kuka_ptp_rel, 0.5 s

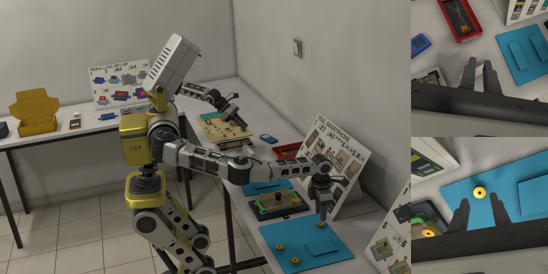R joints 77 35 -78 42 -100 85 4, 587 -364 843, 0 0 -100, 3 -100 0, 36. L joints 17 91 -26 132 -111 39 22, 425 277 948, 63 -33 -70, -47 -88 0, 14. Torso joints 379. Base. Camera 120 -1704 1835, 5 91 -42, 99 -10 -10

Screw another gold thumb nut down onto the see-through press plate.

R: PTP_REL {A1 -2.20, A2 -0.84, A3 -0.39, A4 -1.20, A5 -0.50, A6 -2.71, A7 -0.28}
L: PTP_REL {A1 -0.02, A2 0.09, A3 -0.02, A4 0.01, A5 0.02, A6 -0.09, A7 0.01}
